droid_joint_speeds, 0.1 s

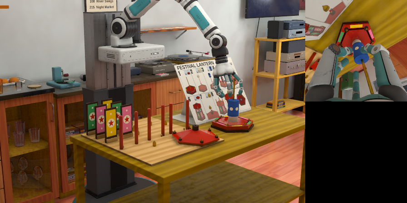R joints -14 44 95 -10 27 26, 683 135 156, 27 -2 -96, 96 -7 27, 84, tips 0 -29 146, 30 -10 147, 35 49 147, -35 49 146, -28 -9 147. Torso joints 801. Base. Camera 1925 -1450 605, -73 65 -24, 67 75 0

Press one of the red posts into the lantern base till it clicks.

[0.02, -0.44, 0.10, 0.10, 0.33, -0.13, 0.56, 0.000, 0.000, 0.000, 0.000, 0.000, 0.000, -0.020, -0.026, 0.000, 0.020, -0.036, 0.000, 0.000, 0.000, 0.000, 0.000, 0.000, 0.000, 0.00]
